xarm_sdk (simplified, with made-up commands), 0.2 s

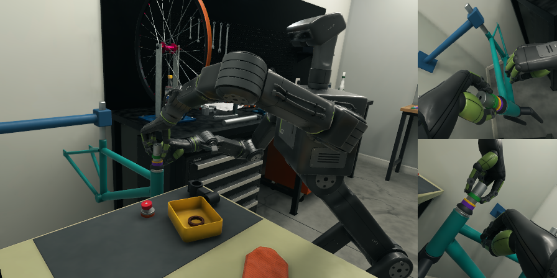R 526 -94 18, 62 36 -69, 61 33 72, 0, tips 14 41 124, 21 51 126, 4 50 125, -12 51 122, -28 53 109. L 525 -7 90, 1 0 -100, -82 57 -1, 29, tips 13 -23 125, 24 -67 125, 7 -69 126, -10 -43 56, -22 -42 51. Base. Camera 414 896 414, -6 -96 -28, -100 4 6
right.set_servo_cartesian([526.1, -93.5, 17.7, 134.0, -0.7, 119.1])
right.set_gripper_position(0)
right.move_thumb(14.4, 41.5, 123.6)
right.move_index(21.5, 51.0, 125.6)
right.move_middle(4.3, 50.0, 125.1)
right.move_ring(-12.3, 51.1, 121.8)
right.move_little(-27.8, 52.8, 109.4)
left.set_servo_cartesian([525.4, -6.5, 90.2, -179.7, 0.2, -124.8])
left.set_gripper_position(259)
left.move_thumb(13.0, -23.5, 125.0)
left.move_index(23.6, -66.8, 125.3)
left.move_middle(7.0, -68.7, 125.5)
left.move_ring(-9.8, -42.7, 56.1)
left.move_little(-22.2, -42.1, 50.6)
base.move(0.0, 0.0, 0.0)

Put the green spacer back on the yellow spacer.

right.set_servo_cartesian([526.1, -93.2, 17.6, 134.0, -0.6, 119.1])
right.move_thumb(14.6, 43.6, 123.0)
right.move_index(20.7, 48.1, 124.6)
right.move_middle(4.4, 49.4, 124.7)
right.move_ring(-12.3, 51.2, 121.8)
right.move_little(-27.6, 53.5, 109.4)
left.set_servo_cartesian([525.3, -6.2, 80.6, -179.5, 0.1, -124.7])
left.set_gripper_position(126)
left.move_thumb(14.0, -33.6, 123.0)
left.move_index(22.8, -62.2, 124.3)
left.move_middle(6.9, -63.5, 124.1)
left.move_ring(-10.0, -42.1, 55.7)
left.move_little(-21.7, -41.7, 51.0)
base.move(-0.2, -0.1, 0.0)
